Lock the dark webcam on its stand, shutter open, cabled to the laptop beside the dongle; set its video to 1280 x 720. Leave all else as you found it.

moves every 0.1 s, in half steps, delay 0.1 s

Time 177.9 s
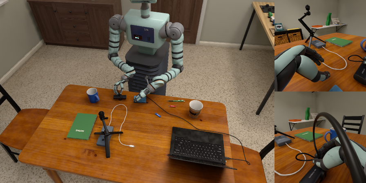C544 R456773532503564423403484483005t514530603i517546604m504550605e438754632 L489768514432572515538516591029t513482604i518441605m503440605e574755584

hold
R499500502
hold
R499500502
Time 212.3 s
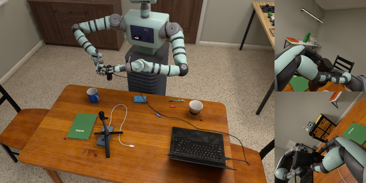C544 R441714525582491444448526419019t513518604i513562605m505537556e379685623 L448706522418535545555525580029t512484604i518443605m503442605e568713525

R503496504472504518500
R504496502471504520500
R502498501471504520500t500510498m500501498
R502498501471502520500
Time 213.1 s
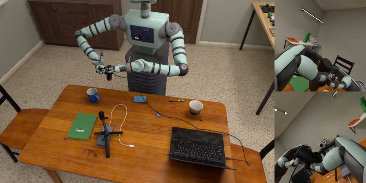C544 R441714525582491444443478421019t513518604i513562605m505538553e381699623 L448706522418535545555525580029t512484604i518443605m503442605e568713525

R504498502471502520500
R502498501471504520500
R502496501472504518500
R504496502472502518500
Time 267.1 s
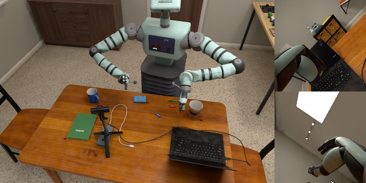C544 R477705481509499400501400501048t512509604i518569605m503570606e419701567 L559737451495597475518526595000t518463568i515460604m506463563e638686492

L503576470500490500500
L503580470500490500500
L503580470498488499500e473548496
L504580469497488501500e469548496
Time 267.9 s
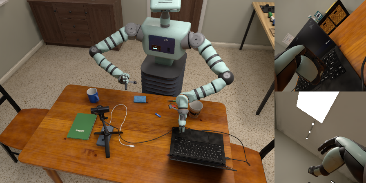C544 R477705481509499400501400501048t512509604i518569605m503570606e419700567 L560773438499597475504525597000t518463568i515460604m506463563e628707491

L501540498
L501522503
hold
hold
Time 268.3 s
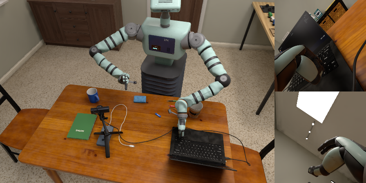C544 R477705481509499400501400501048t512509604i518569605m503570606e419700567 L560779438499597474503526597000t518463568i515460604m506463563e626710492

hold
hold
hold
L501496498
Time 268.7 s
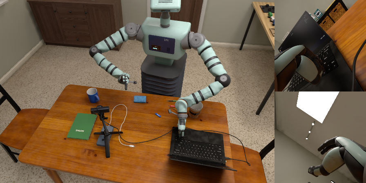C544 R477705481509499400501400501048t512509604i518569605m503570606e419700567 L560779438499597474503526597000t518463568i515460604m506463563e626710492

hold
hold
hold
L501504503
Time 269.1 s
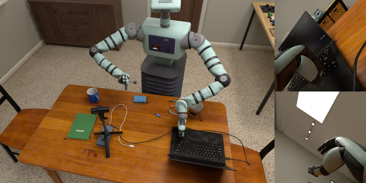C544 R477705481509499400501400501048t512509604i518569605m503570606e419700567 L560779437499597474503526597000t518463568i515460604m506463563e626710492

L502512505
L500516504
L501516503e490506498
L501510503
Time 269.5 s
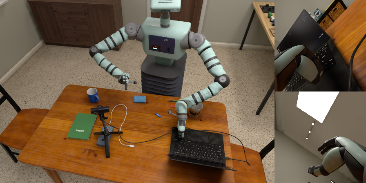C544 R477705481509499400501400501048t512509604i518569605m503570606e419700567 L560782438499597474503526597000t518463568i515460604m506463563e625712492

L500500500
L501490503
L501484503
L500494500
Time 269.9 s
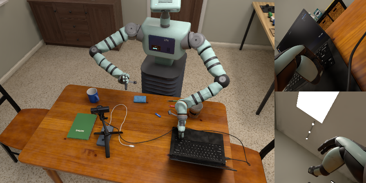C544 R477705481509499400501400501048t512509604i518569605m503570606e419700567 L560781438499597474503526597000t518463568i515460604m506463563e625711492

L499508502
L501508503
hold
L502490501
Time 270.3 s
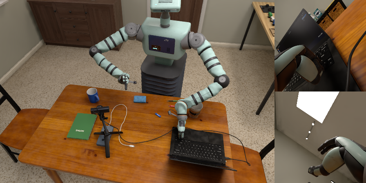C544 R477705481509499400501400501048t512509604i518569605m503570606e419700567 L560782438499597474503526597000t518463568i515460605m506463563e625712492

L502482501
L500484500
L499492502
hold
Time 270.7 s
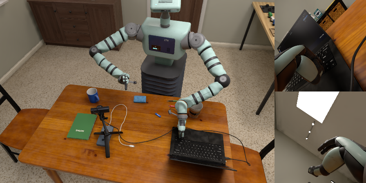C544 R477705481509499400501400501048t512509604i518569605m503570606e419700567 L560780437499597474503526597000t518463568i515460604m506463563e625711492

hold
L493496486
L487496467
L484496459e470494484
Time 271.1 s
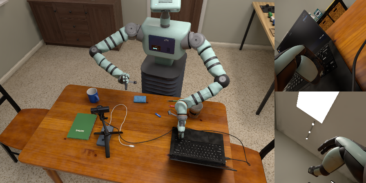C544 R477705481509499400502400501048t512509604i518569605m503570606e419700567 L559780434499597474503526597000t518463568i515460604m506463563e623711491

L484494459e470492484
L487494467
L492498479
L496498489
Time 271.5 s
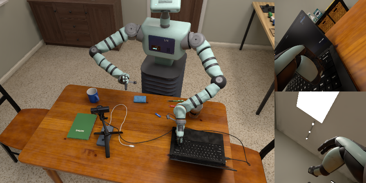C544 R477705481509499400501400501048t512509604i518569605m503570606e419701567 L556781426499597474503526597000t518463568i515460604m506463563e618710489

L499498497
L502506501
L501514503
L501510503
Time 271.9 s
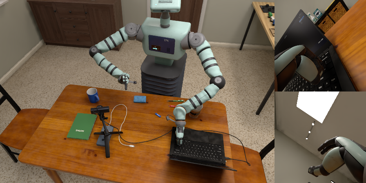C544 R477705481509499400501400501048t512509604i518569605m503570606e419701567 L556782426499597474503526597000t518463568i515460605m506463563e617711489

L501500503
L501490503
L501482503
hold
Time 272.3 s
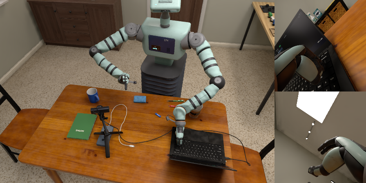C544 R477705481509499400501400501048t512509604i518569605m503570606e419701567 L556781426499597474503526597000t518463568i515460605m506463563e617711489

L500492500
hold
hold
L501506503
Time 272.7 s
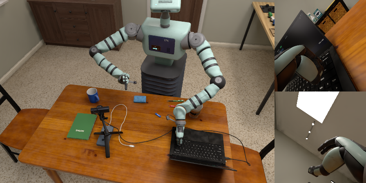C544 R477705481509499400501400501048t512509604i518569605m503570606e419701567 L556780426499597474503526597000t518463568i515460605m506463563e617711489

L501514503
L501510503
L501500503
L501490503
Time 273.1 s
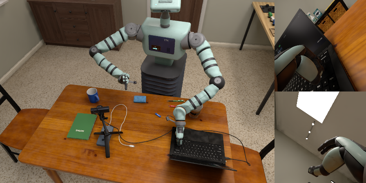C544 R477705481509499400501400501048t512509604i518569605m503570606e419701567 L556783426499597474503526597000t518463568i514460605m506463563e617712489

L502482501
L500484500
L499492502499502502500
hold
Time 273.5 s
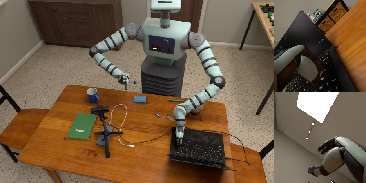C544 R477705481509499400501400501048t512509604i518569605m503570606e419701567 L555781426499597474504526597000t518463568i515460605m506463563e618711489

L501496503500500500500
hold
hold
L510496520e511494501
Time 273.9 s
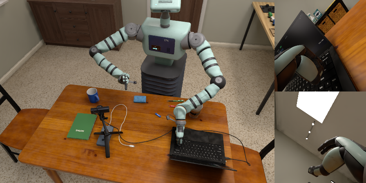C544 R477705481509499400501400501048t512509604i518569605m503570606e419701567 L555780426499597474504526597000t518463568i515460605m506463563e618711489

L517494539
L519496540500498500500
L516500532
L507498519
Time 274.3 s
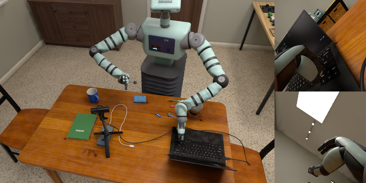C544 R477705481509499400502400501048t512509604i518569605m503570606e419701567 L559780433499597474503526596000t518463568i515460605m506463563e623711491

L501500507
L501508503
L502514501
L500508500
